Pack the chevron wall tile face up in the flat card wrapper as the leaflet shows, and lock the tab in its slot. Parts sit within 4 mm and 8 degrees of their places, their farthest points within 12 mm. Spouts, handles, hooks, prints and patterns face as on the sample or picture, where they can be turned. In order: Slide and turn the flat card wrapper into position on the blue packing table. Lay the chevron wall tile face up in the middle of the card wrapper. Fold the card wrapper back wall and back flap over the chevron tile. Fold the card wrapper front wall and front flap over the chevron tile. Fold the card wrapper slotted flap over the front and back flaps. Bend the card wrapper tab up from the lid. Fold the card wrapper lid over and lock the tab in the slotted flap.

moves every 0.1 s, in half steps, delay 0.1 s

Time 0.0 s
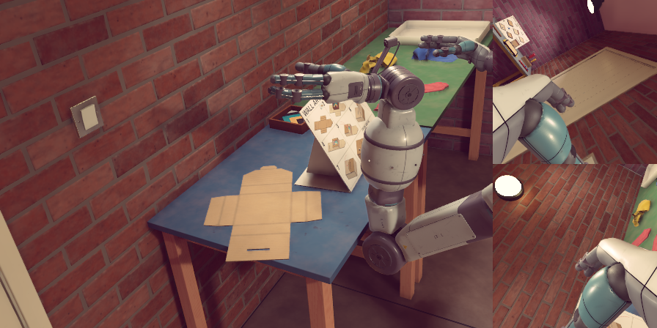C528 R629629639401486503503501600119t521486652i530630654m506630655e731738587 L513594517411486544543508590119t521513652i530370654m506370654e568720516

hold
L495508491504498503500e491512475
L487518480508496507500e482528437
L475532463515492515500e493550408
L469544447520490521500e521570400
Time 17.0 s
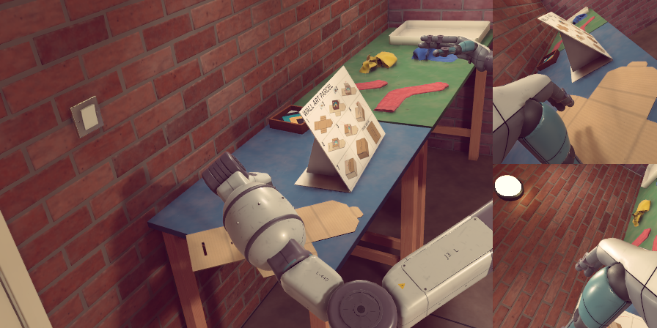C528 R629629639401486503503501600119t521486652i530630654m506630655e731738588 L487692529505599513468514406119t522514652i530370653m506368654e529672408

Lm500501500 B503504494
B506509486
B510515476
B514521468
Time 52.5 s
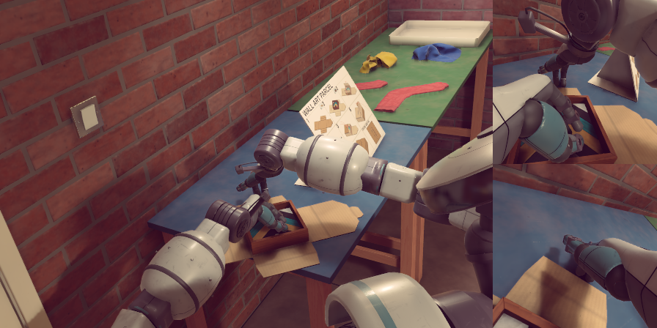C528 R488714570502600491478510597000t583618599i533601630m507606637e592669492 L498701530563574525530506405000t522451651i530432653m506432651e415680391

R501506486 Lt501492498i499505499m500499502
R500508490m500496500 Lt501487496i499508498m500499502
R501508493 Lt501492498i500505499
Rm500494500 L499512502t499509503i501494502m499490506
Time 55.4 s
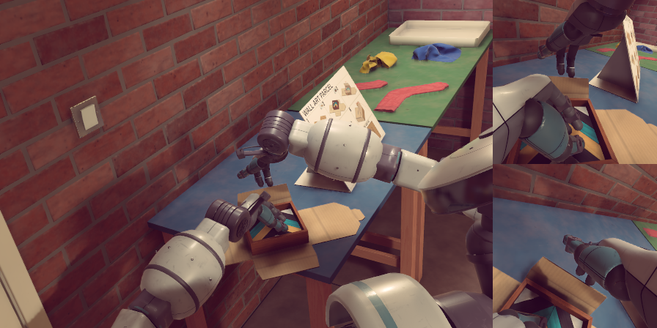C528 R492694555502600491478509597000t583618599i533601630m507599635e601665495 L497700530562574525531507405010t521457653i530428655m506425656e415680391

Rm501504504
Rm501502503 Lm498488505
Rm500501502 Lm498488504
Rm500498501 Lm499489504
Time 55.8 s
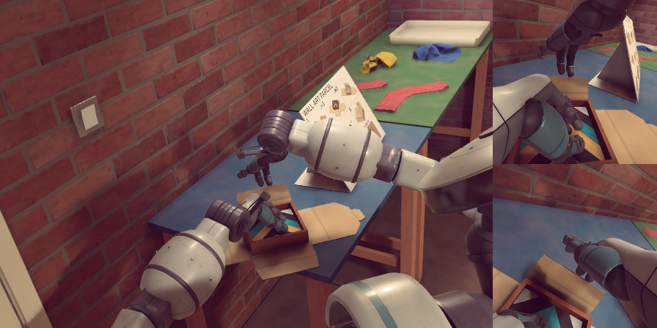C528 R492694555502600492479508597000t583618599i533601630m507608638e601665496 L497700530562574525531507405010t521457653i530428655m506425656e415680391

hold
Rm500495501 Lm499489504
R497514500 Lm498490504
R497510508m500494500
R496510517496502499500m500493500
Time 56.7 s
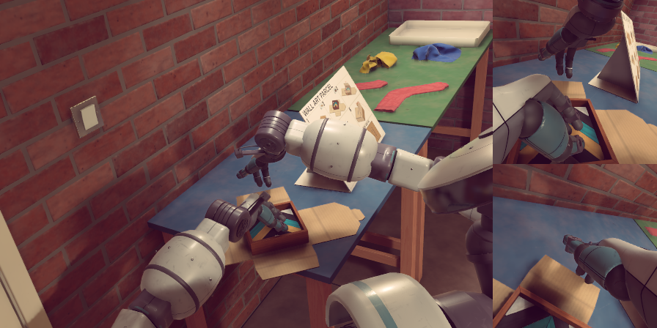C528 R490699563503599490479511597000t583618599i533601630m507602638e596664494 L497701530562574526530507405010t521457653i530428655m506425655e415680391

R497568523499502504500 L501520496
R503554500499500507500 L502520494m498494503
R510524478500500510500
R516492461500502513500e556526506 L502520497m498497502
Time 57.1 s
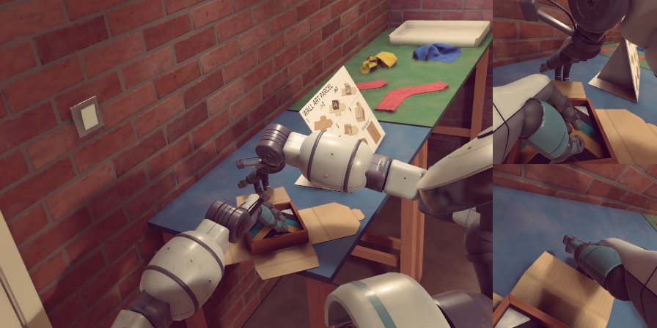C528 R489711567500599489479511597000t583618599i533601630m507605637e596669493 L497700529562574526531507405011t521457653i530428655m506423656e415680390

R517462453498502516500e562516509
R519450451495502516500e558512508 L501520498m499499501
R520446449493502518500e555514505 L501520498m499501501
R523450449495502519500i499498499e554518502 Lm499502500
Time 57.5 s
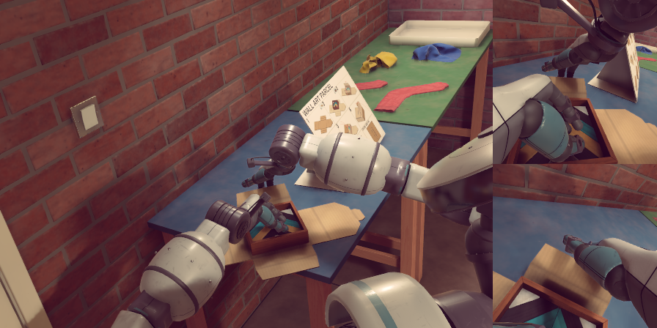C528 R492705557489599488480509597000t583618599i534602630m507605637e608674495 L497700529562574526530508405012t521457653i530428655m505422656e415680390

R525460446494502523500e561528497 Lm499503500
R526474444493502525500 Lm499503500
R527498450490502528500i500497499 Lm499502500
R524516460492502529500i500497499
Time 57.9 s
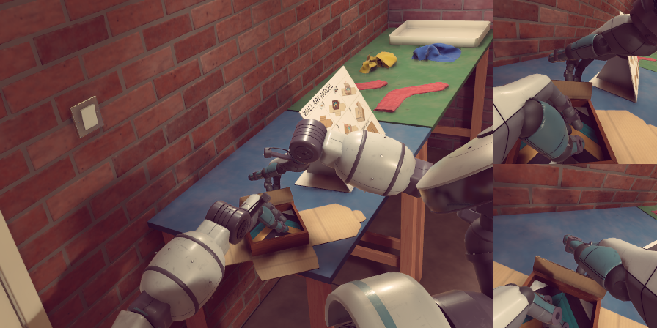C528 R497696545473595485480509598000t583618599i533602630m507605637e621680494 L498701529562574526530507405010t521457653i530428655m506427655e415680390

R520528472494502523500
R512534482493502515500i500497499m500498500 Lm499492504
R503532490m499496500 Lm499489506
R498528499496500502500m499494500 Lm499487506
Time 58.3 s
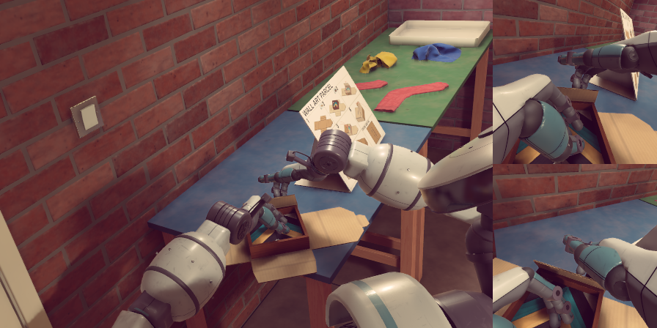C528 R500698539457589483480509598000t583618599i533601629m508610637e631691490 L498701528562574525530506405005t521457653i530428655m506435651e415680390

Rm499493500 Lm499485507
R497520498m499492501 Lm499484507
Ri499498501m499491501 Lm499483508
Lm499482508
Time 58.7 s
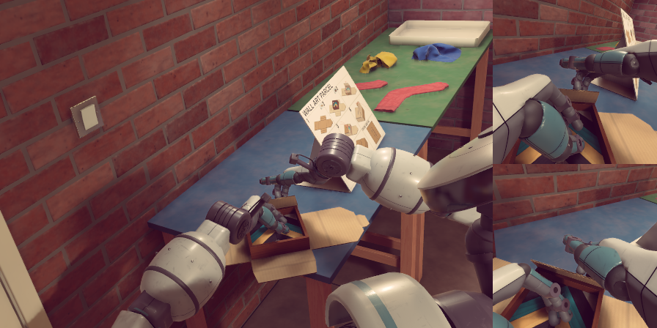C528 R501699539455588483479508598000t583618599i533600629m507609637e632693489 L498701528562574525531506405006t521457653i530428655m506433651e415680390

Rm499490500 Lm499482508
R495518496m499489500 Lm499482507
R493512499495504496500i500498501 Lm499482507
R489504507495510493500m499488500 Lm499482507
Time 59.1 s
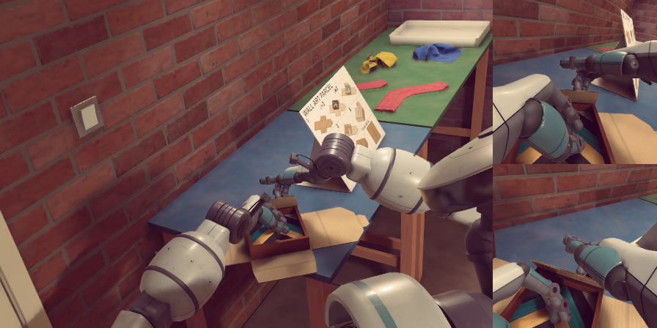C528 R501699540456588484479508598000t583618599i533600629m507609638e632693489 L498701528562574525531506405008t521457653i530428655m506430653e415680390

R484496520497510485500m499490499
R481490536500508477500 Lm499482507
R483494547502504471500i500501500e442436525 L498510503
R486510553502500468500i500502499m500498499e443438521 L499504502
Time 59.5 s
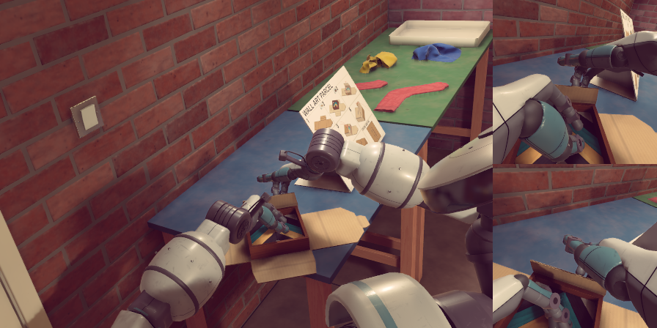C528 R499698544463592486486510599000t583618599i533599630m506599638e625687491 L498701528562574525531506405009t521457653i530428655m506427654e415680390

R488516547503498474500m500501499e450452514 L500490500m498486504
R491516534503498480500m500503500 L501476493503502500500m498492502
R496510517m500506500 L502468476509506502500m499502499
Rm501506501 L501472457515508504500m501513496
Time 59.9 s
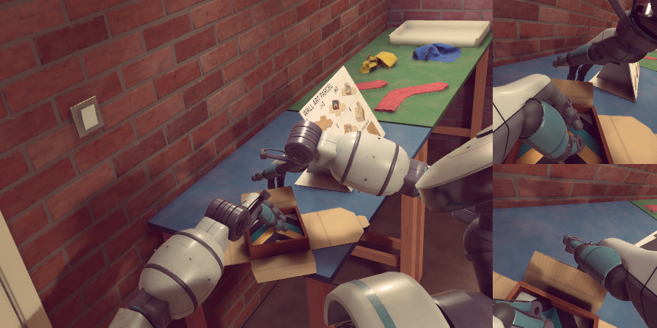C528 R497701553480597487487511599000t583618599i533601629m506599637e616677495 L498698528562574525530507405017t521457653i530428655m505412660e415679389

L501482454515508504500m501514495
L502490466512508502500m501510496
Ri500500501 L501496483
hold
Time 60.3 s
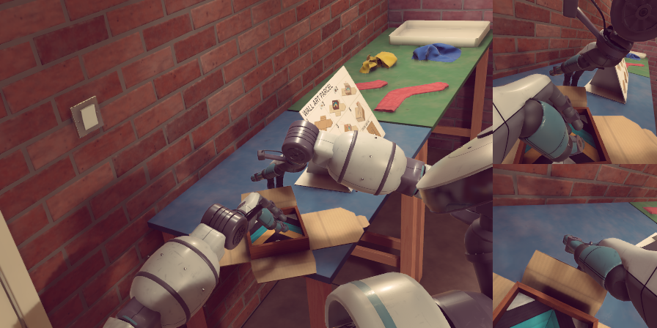C528 R497701553482598487487510599000t583618599i533601629m507605638e615677495 L498694520562573529525517405010t521457653i530428655m505426655e411676381

hold
hold
Ri501499500 L499500494502502501500t500501500i500498500m500499500
R500502500i501499499 L500502487t500504500i500495500m500495500
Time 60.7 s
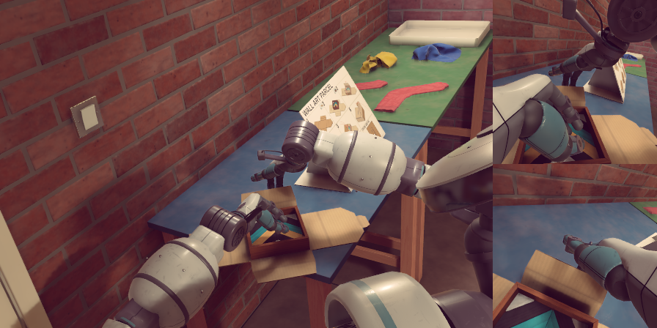C528 R497701553482598487487510599000t583618599i533601630m507605638e615677495 L498693519562573529524517404010t521457653i530428655m506427654e411675380

L501506480504502501500t500508500i500491500m500492500
L502508476506502499500t500510500i500489500m500490500
L502512476504504501500t500510500i500490500m500491500
Ri499499500 L502514478504504501500
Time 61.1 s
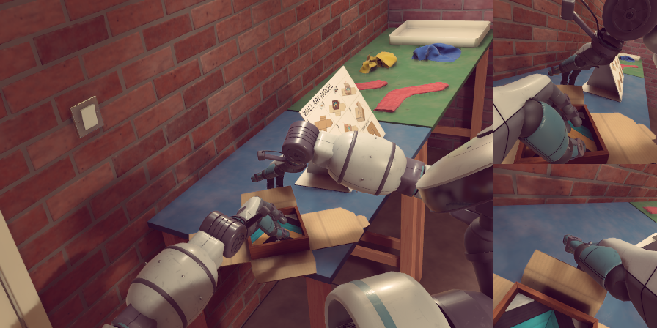C528 R497701553482598487487510599000t583618599i534601630m507605638e615677495 L498694516562573530522520405024t521464653i530419655m506419654e410675376

L502526488
L498534499
L498530509500500500500e502506504
R500500497 L499520514
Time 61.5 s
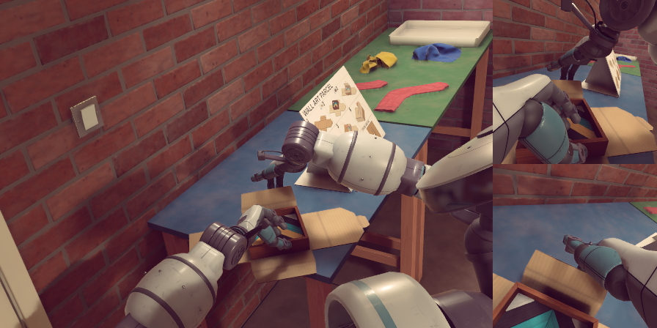C528 R497701553482598487487510599000t583618599i533600630m507605638e615677495 L498699513562572530521522405037t521470653i530413655m506414654e410675373

R502494491 L499516514
R505486481499502502500 L500520510
R508476461499502504500 L498522506
R511470448500502510500 L499524504m500498501
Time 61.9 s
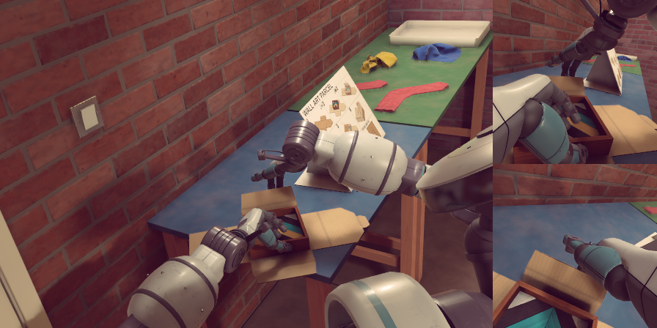C528 R498700551481597487488510599000t583618599i533600630m507605638e616677495 L498702516562572531521523405038t521472654i530413655m506415653e410676374

R513478442499502514500i500500499e541524494 L499524504
R515492446497502520500e549534490 Lm499497502
R515512453496502525500 Lt499497499m498497503
R515522466493502528500 Lm498496503
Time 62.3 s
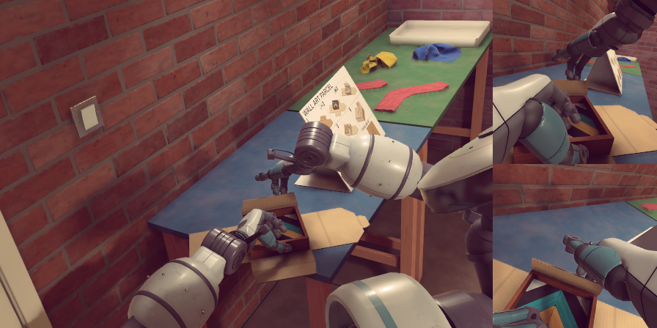C528 R500695539471595488488509599000t583618599i533601629m507606638e624682493 L498703516562572532521524405038t522473654i530413655m507415652e411677374

R512534479494502523500i500500501m499495499 Lm497496504
R506540492495502516500m498492499 Lt499496499m497495504
R502536501
R498528506m498493500 Lm497494504
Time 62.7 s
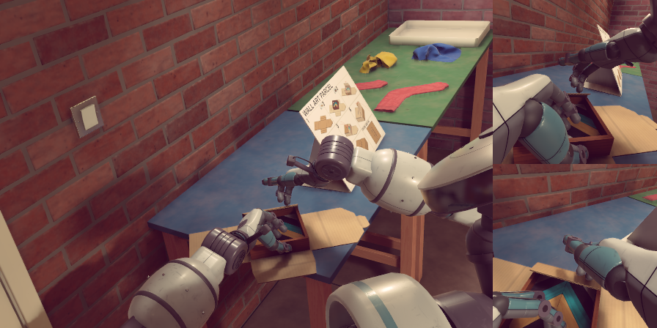C528 R502698534455588487487508599000t583618599i533600630m508608637e633693489 L498702516562572532521525405038t521473653i530413655m506415653e411677374

R498520506m498495501 Lt499495500
R498516506496502499500m498496501 Lm497493504
Lm497492504
Lt500495499
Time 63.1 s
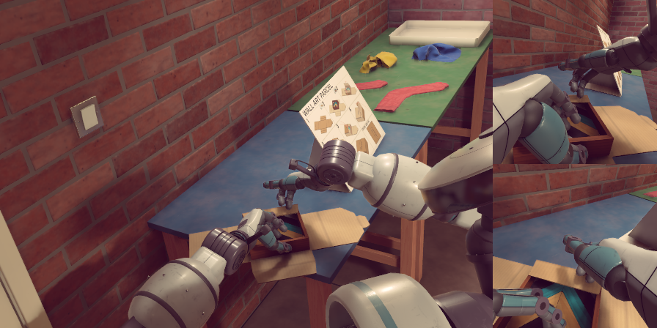C528 R502700534454588487488509599000t583618599i533600630m507603636e633695488 L498702516562572532521525405038t521472654i530413655m506415654e411677374

Rm499500502 Lt500495499
R498512506 Lt500494499m498492504
R498512509m499501502 Lm498491504
R496512512
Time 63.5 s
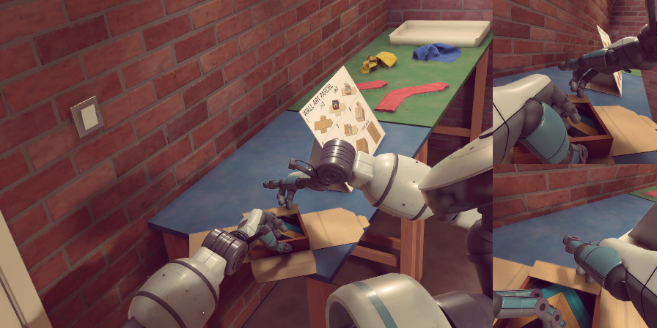C528 R502700534454588487488509599000t583618599i533600630m506602637e633695488 L498702515562572532521525405037t521472653i530413655m506415654e411677374

R496510515m500503502 L498522506
R497510513m500504502 L499516507m498492504
R497510510 L499506507t501497499
Rm500505502 L499492504
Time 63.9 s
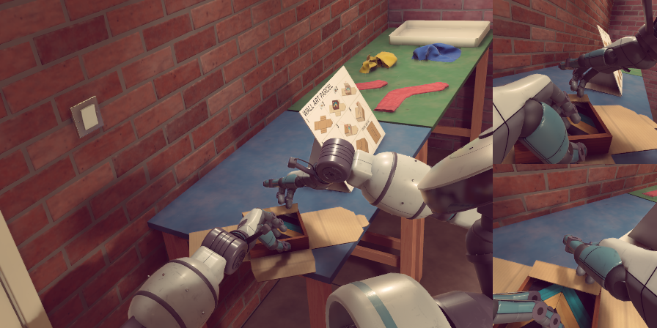C528 R502700536454588487488509599000t583618599i533600630m506602637e632694488 L498702516562572532521524405035t521468653i530413655m506411655e411677374

R498510506m500505502 L500476503t500501500
Rm500506502 L496462512t500503501m500501500
L488458524t500504501m501506497
Rm500506502 L481468546500500500500m502507497
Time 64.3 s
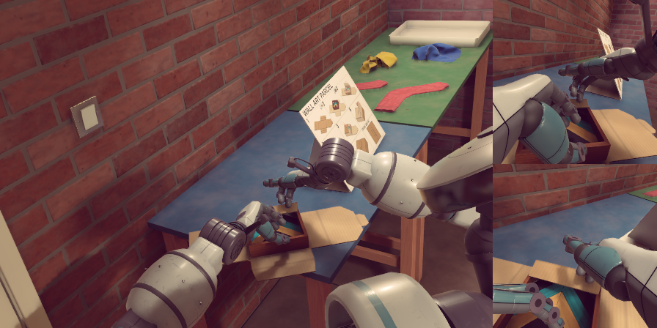C528 R502700536455588487489509599000t583618599i533600630m507603637e632694488 L497696517562572531521523405038t521469653i530413655m504407658e410676376

L474478564
Rm500506502 L474492571m501502499e513504551
L475504567e514504550
R498504503 L482518552
